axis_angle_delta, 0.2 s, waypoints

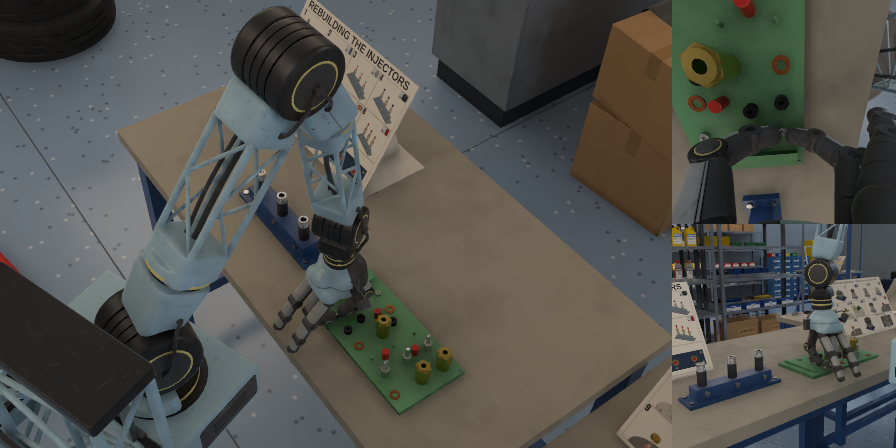R 443 -85 18, -3 1 -100, -90 44 3, 4, tips 0 -16 158, 30 112 167, 0 12 160, -30 113 167. Camera -392 -682 1434, 54 39 -74, 58 -81 0

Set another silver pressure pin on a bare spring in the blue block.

position: 0.1 0.1 1.3; rotation: 0.94 0.35 -0.03 0.3; gripper: 0.0; thumb: 0.0 0.5 -0.3; index: 0.0 -0.6 0.4; middle: 0.0 -0.8 -0.4; ring: 0.0 -0.6 0.4
